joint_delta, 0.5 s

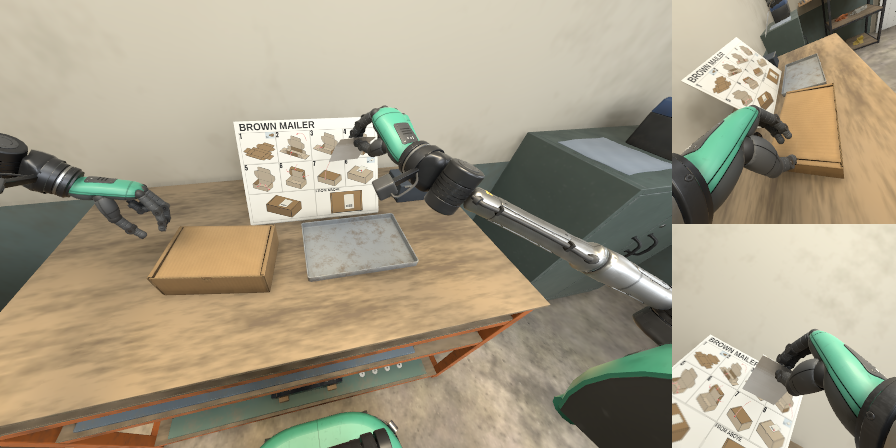R joints 38 63 -33 129 -7 -35 78, 574 -165 310, 80 29 -53, 54 8 84, 0, tips 16 42 123, 25 52 125, 7 50 125, -10 43 56, -22 42 51. L joints 94 51 -94 55 -41 80 109, 564 293 146, -20 -21 -96, -32 94 -14, 25, tips 15 -27 125, 24 -67 126, 7 -67 125, -10 -41 66, -21 -39 59. Torso joints 233. Base. Head -12 37. Camera 144 -19 507, 69 -17 -70, -21 -98 3

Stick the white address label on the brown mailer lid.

R522172332408253329449500t500526486i496488495m498485491r500500500l501499501 L499499500498501500499501t500500500l500500500 B500500500
